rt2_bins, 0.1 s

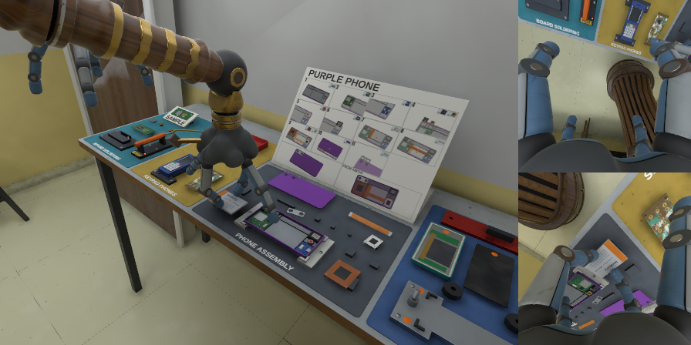R 523 -43 40, 0 0 -100, 92 -39 0, 38, tips 0 -28 179, 137 0 165, 0 29 179, -134 0 167. L 523 268 269, 0 0 -100, 61 -79 0, 195, tips 0 110 179, 110 0 179, 0 -110 179, -110 0 179. Camera -20 -267 469, 82 23 -53, 29 -96 3

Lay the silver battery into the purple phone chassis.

0 122 111 129 128 128 128 225 128 128 128 128 128 128 128 128 128 128 128 128 128 128 128 128 128 128 0 128 128 128 128 128 128 128 128 128 128 128 128
